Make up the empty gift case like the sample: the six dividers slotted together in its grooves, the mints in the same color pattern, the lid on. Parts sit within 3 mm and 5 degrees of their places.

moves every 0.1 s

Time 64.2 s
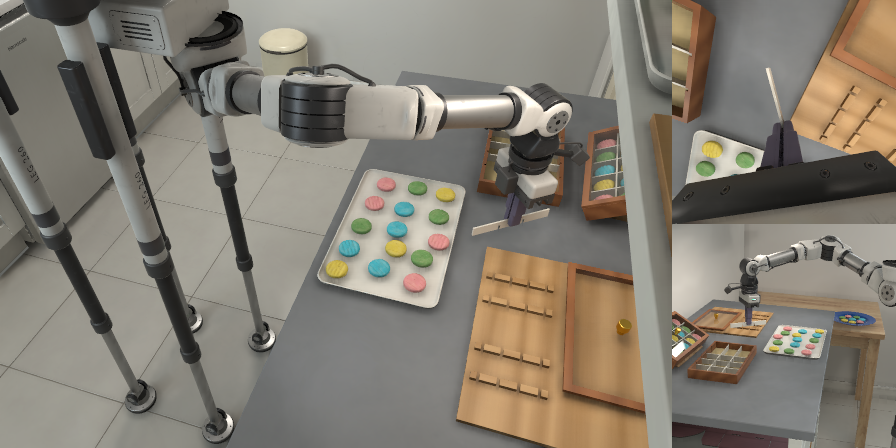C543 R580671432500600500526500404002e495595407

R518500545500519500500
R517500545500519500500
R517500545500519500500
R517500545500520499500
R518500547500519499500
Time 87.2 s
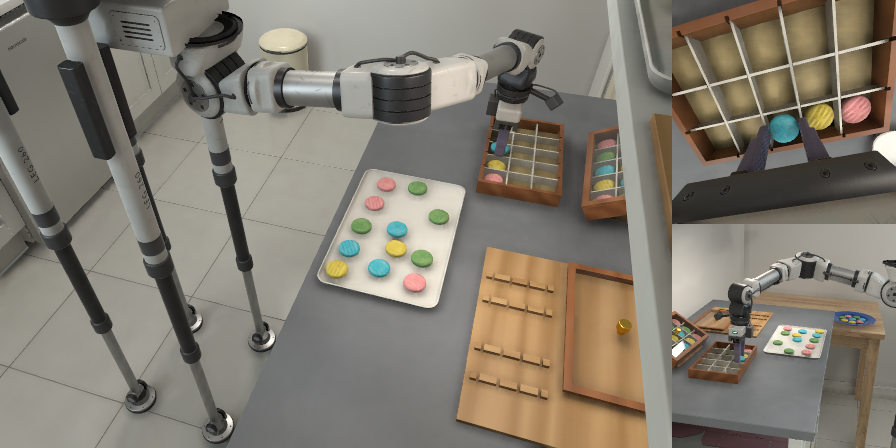C543 R591680499500600500468500405040e525609438

R500500500500500500504
hold
hold
hold
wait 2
R499496499
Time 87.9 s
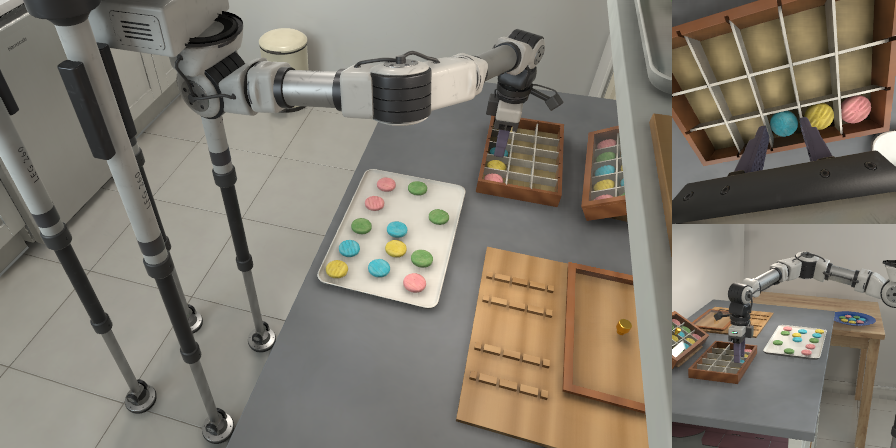C543 R591681499500600500468500405044e525609438

R497490496
R490486487500500500505
R480488475
R471492464
R467496458
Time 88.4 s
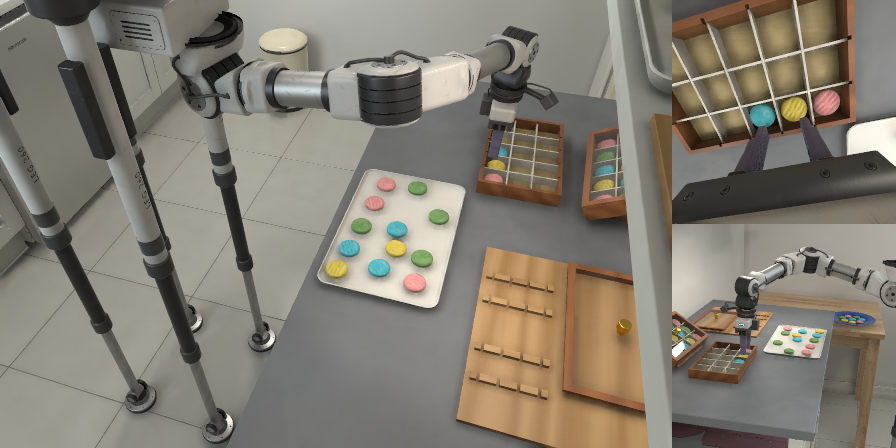C543 R584676490501600500468500405046e518604428

R465498456
R464500456
R464500456e461496461
R464500455
R464501456
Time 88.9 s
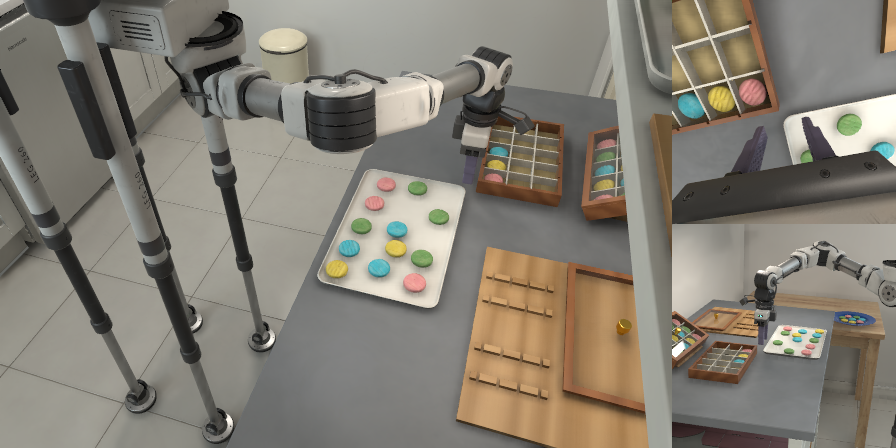C543 R566675468501600500468500405049e499601408

R465502456
R468504460
R472508465
R480510476
R489510487
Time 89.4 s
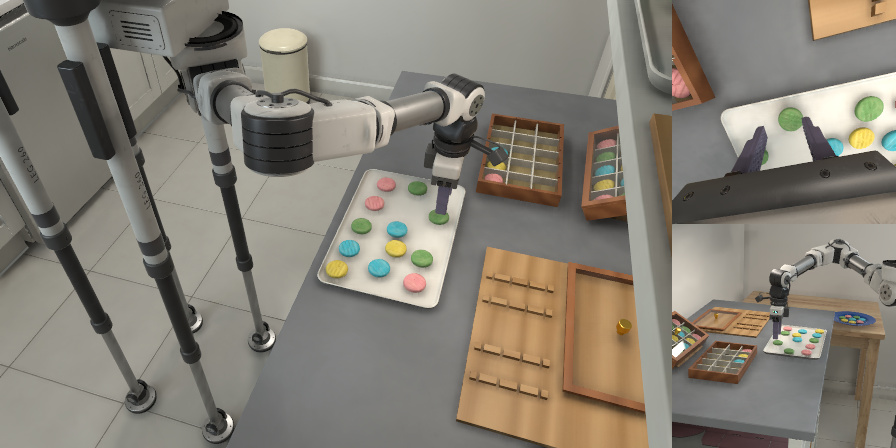C543 R551678450500600500468500405049e480600397

R497508496
R499505499
R500503500
hold
R500500500
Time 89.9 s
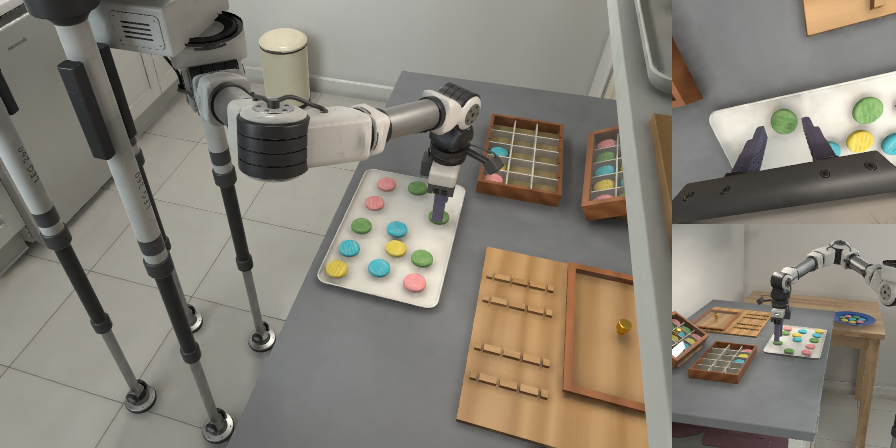C543 R550681449500600500468500405049e479601396

hold
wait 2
R500504500
R500508500
R500512500
R500513500
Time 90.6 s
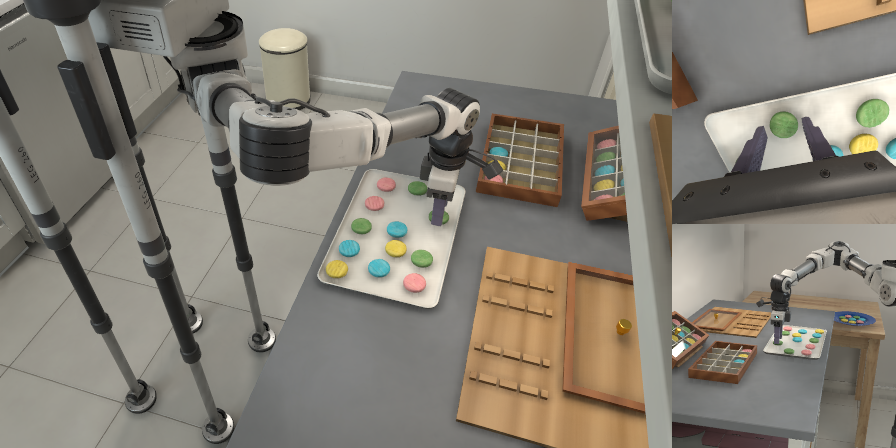C543 R550684449500600500468500405049e480602396

R500509500
hold
hold
R500500500500501500488
hold
hold
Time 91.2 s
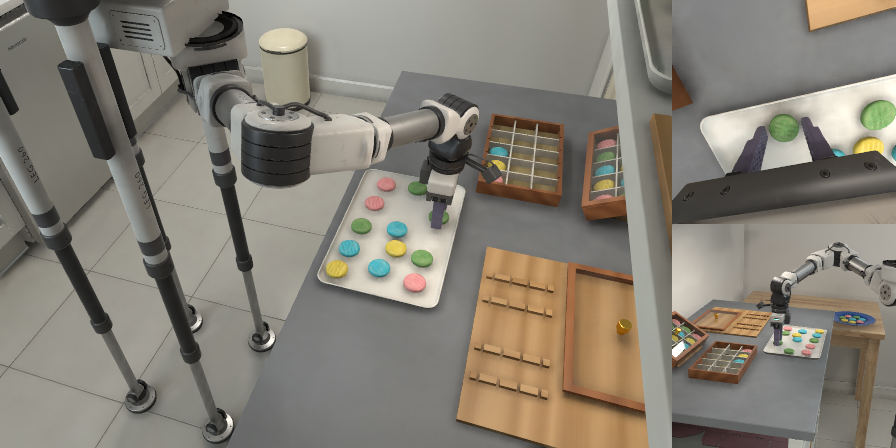C543 R550685449500600500467500406041e480603396

hold
R500499500
R500492501
R502484503
R509478512
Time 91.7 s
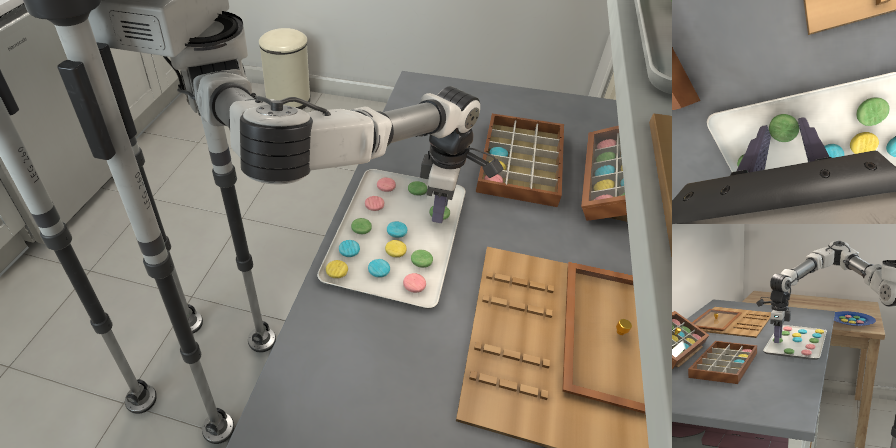C543 R550681449500600500467500406040e480602396

R517477523
R525482535500499500500
R530487541
R532493544
R532495544
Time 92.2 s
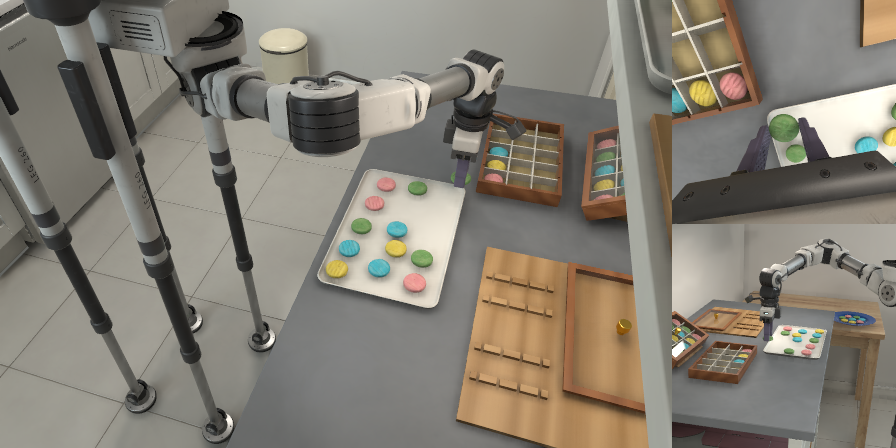C543 R564674468500600500468500405040e496599406

R531498545
R532499545
R532500545
R532500545
R532501545
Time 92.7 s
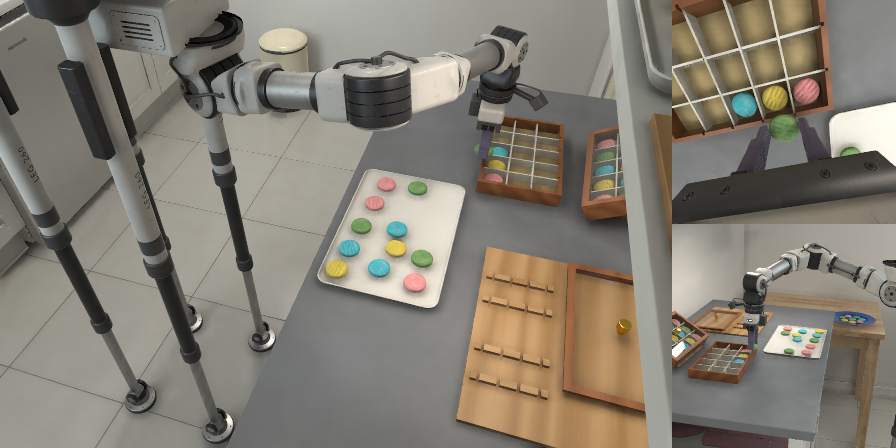C543 R580674490500600500468500405040e515602425

R532501544
R531503543
R528505540
R522510531
R515514520
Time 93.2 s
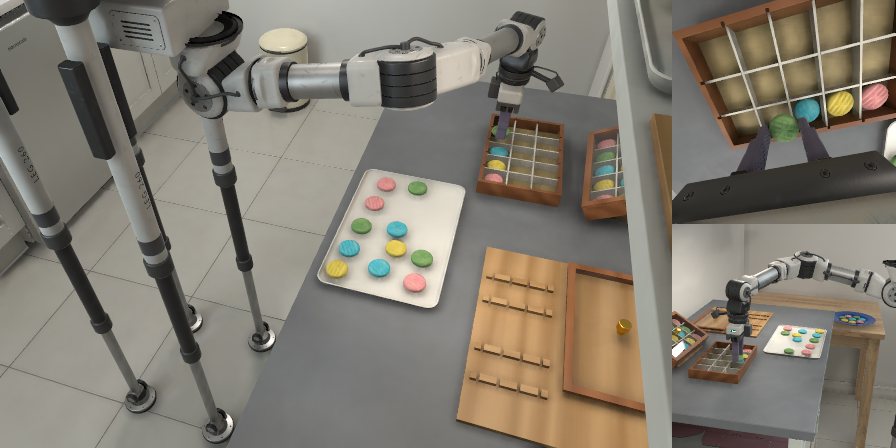C543 R593677509500600500468500405040e528607446

R508514509
R503511504
R500507500
R499504500
R500501499
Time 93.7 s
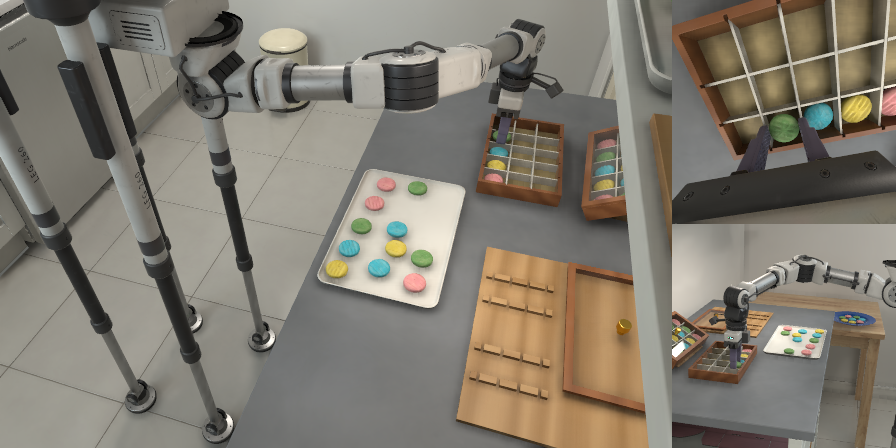C543 R595681511500600500468501405040e529610449

hold
hold
hold
R500500500500500500504
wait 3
R499499500
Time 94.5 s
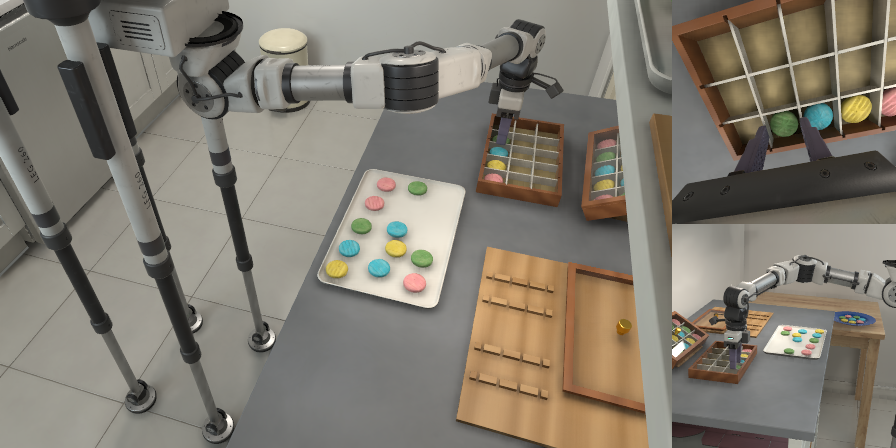C543 R595681511500600500468501405044e529610449

R497493498
R492487495500502500505
R479485488500507500500
R465489481500512500500
R455494474500515500500
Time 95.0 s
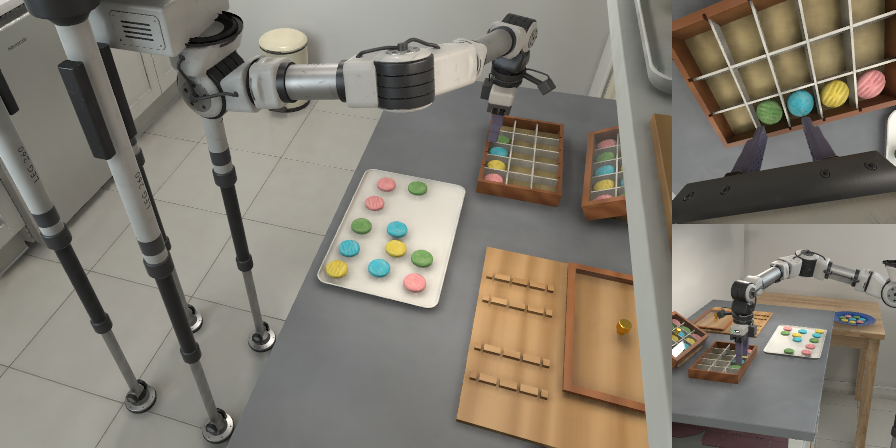C543 R587676506501600500460501408049e525605441

R451497472500515500500e473486455
R449499471500516501500
R449499471500517501500
R449500471500518501500
R448500471500518501500
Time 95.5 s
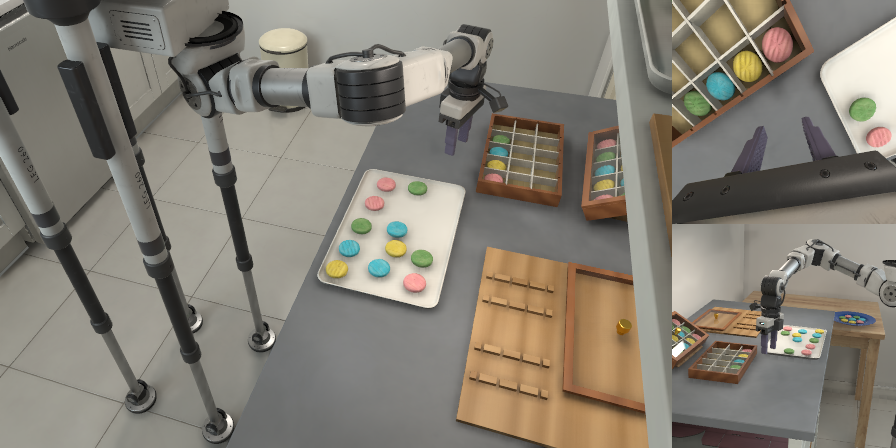C543 R562675492501600500436500423049e510597420

R448500472501518501500e463501462
R449500472500516501500e461506461
R450502471500515500500
R451504472500515501500
R456506476500515501500
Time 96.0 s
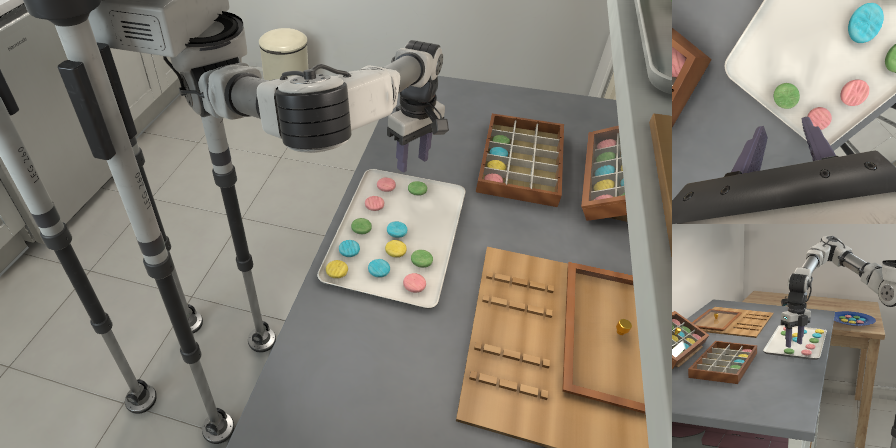C543 R539676480501600500419501442049e490596404

R464509481500514501500
R478511488500509500500
R490510494
R498507499
R499504500500500501500
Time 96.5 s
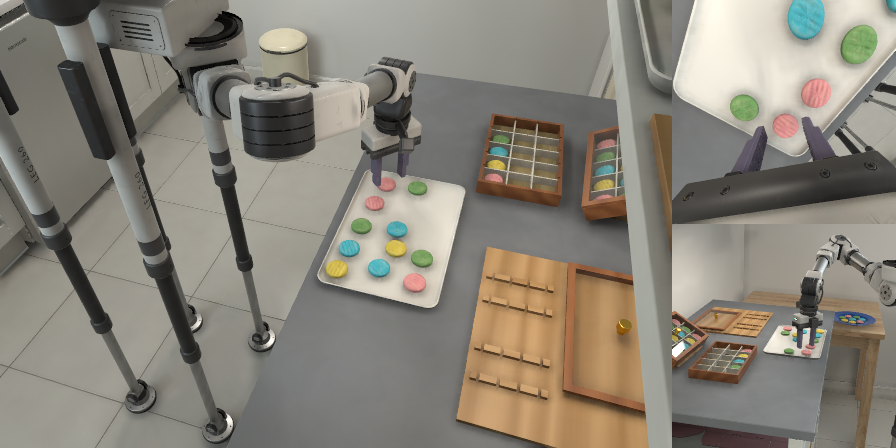C543 R527680473501600500411501455049e481596399

hold
hold
hold
R500504500
R500508500500501500500
R500512500
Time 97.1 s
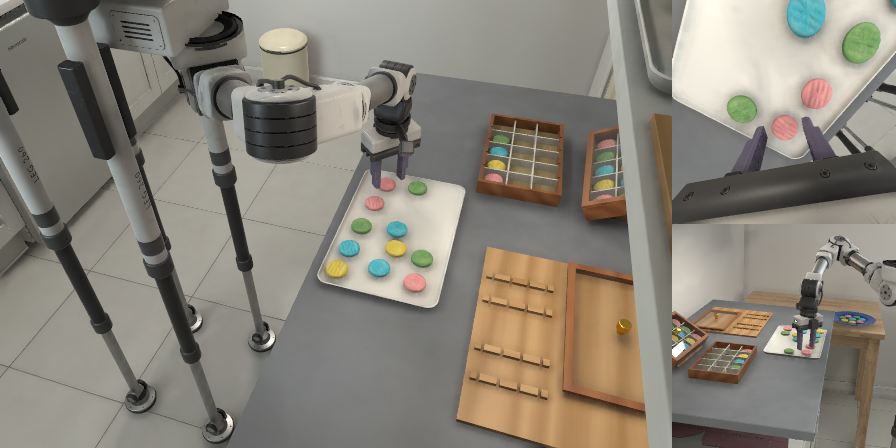C543 R526682473500600500410500456049e482596399

R500513500
R500510501
hold
R500500500
R500499500500500500488
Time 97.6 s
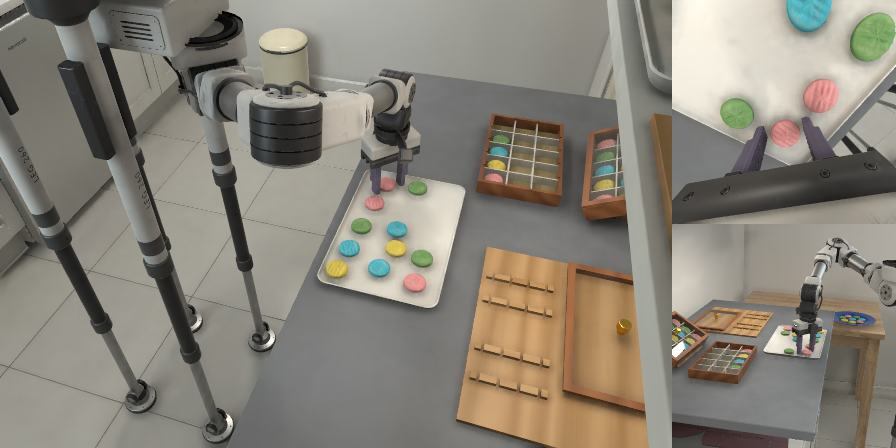C543 R527686473500600500410500456049e483598399

hold
R500500500
hold
hold
hold
R500499500
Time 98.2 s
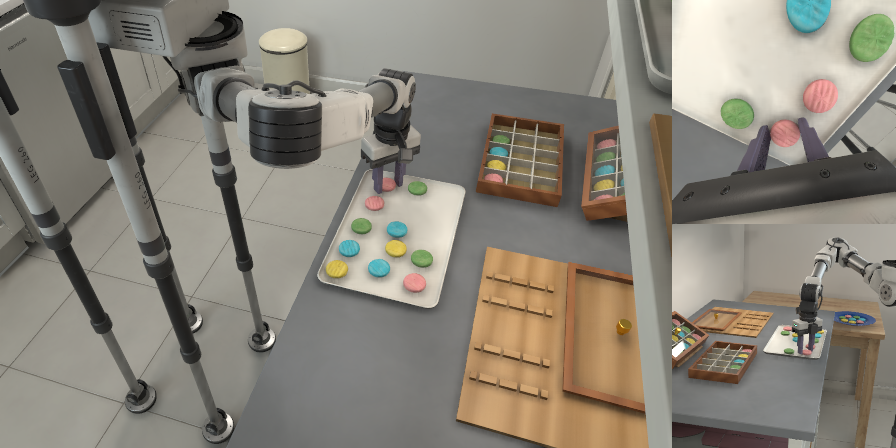C543 R527686473500600500410500456039e483598399

R501492500
R504483502
R515478509
R527477518
R539482526
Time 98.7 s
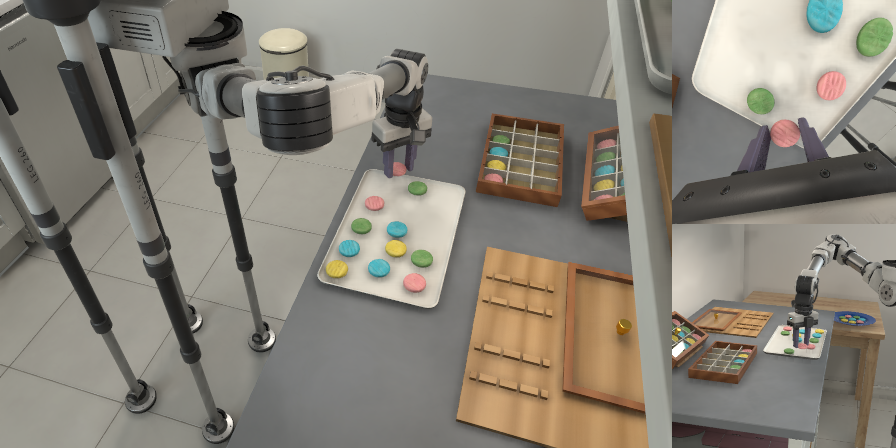C543 R534677477500600500410500456039e486595402

R545488530
R548493532
R549496532
R549498532
R548499532
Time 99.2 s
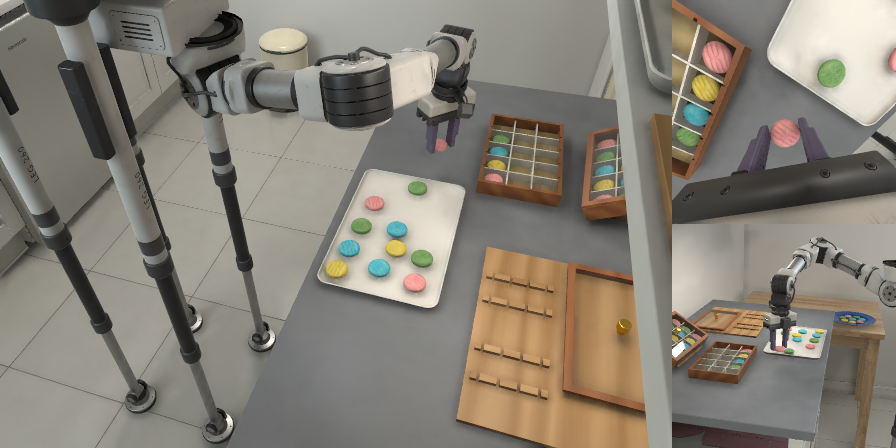C543 R558674493500600500410500456039e507597417

R548500532
R549501532
R549501532500499499500
R549501532
R549501531
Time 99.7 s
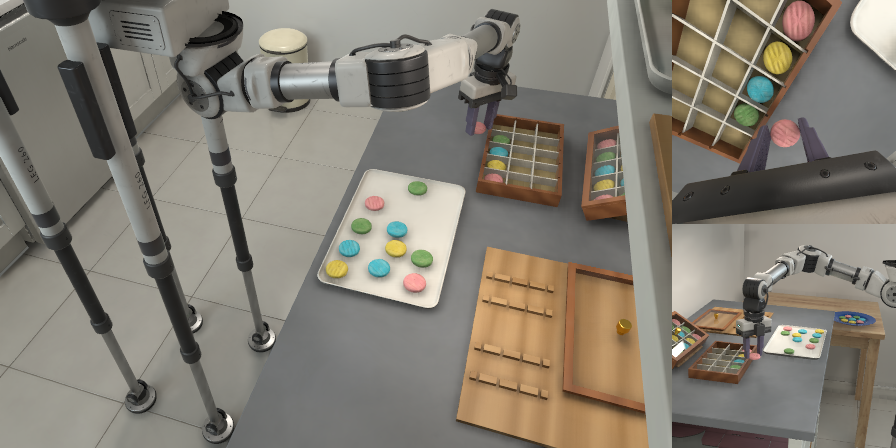C543 R582674509500600500411500455039e523603438

R548502531
R543504527
R535506522
R523507513
R511508506
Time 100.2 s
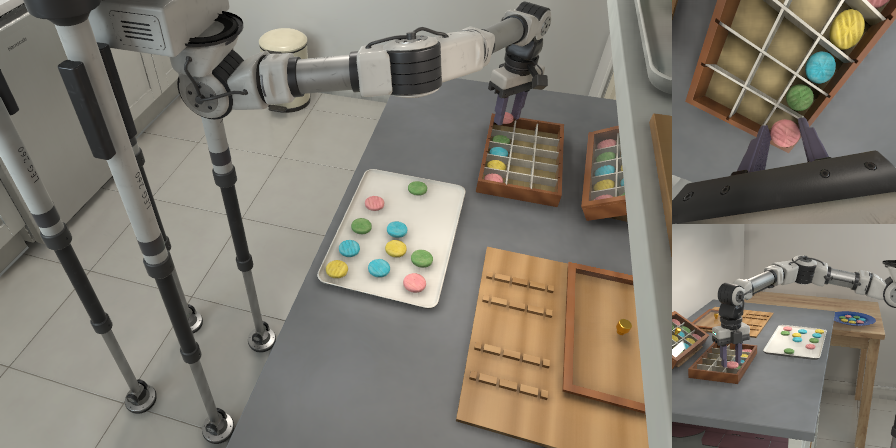C543 R599676520500600501411500455039e532609459

R504506501
R502504500
hold
hold
hold
R500501501
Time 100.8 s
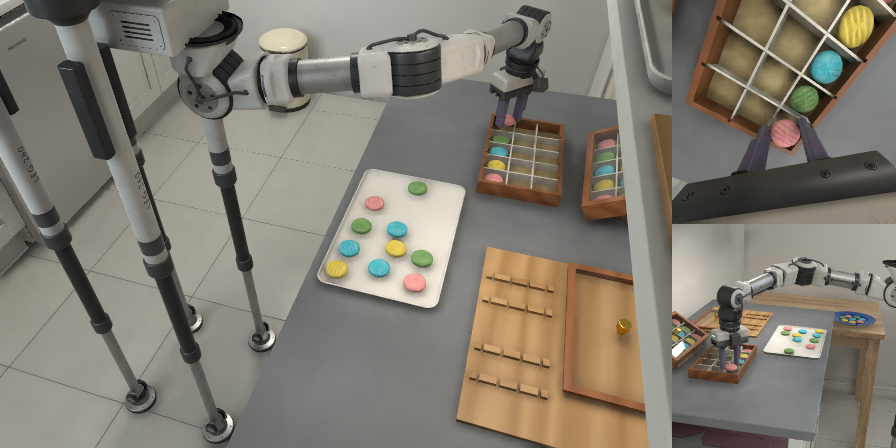C543 R600678521500600501411501455039e532611460

R500503501
R500507501
R500510500500500500505
R499508501
hold
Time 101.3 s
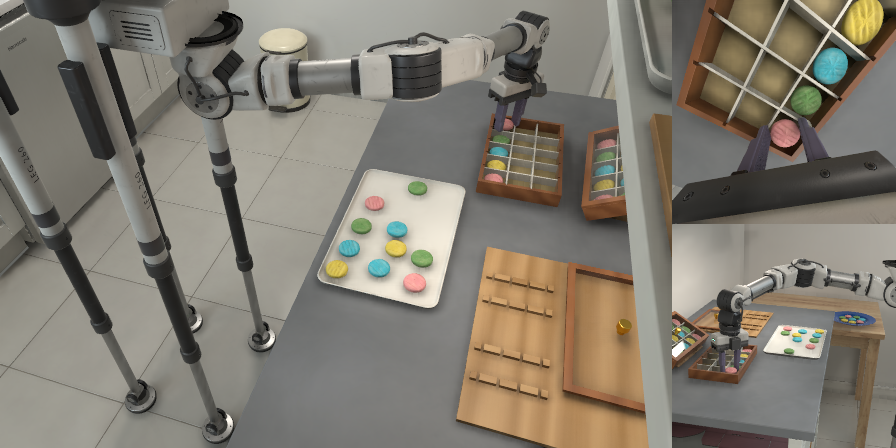C543 R600681521500600501411501455040e532612461

hold
R500500499
R498494498
R494487494500502500505
R483485485500507500500
